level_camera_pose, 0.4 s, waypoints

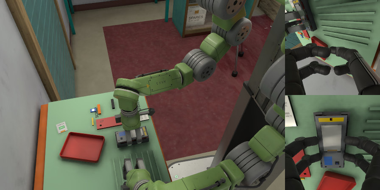R -56 800 531, 1 100 1, 23 0 -97, 43, tips 19 -31 132, 18 28 130, -18 29 130, -18 -30 131. L -53 719 318, -30 77 57, -2 59 -81, 0, tips 0 0 147, 18 -11 108, -18 -11 109, -18 11 109. Base. Camera 1664, -1 73 68, 100 2 0
R486700383501600501523500403043t500500500i500500500m500500500r500500500 L487680329470577557498559419000t500500500i500500500m500500500r500500500 B500500500

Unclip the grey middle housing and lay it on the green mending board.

R486697383501600501523500403028t500501500i500495499m500494498r500506498 L487680329470577557498559419001t501500500
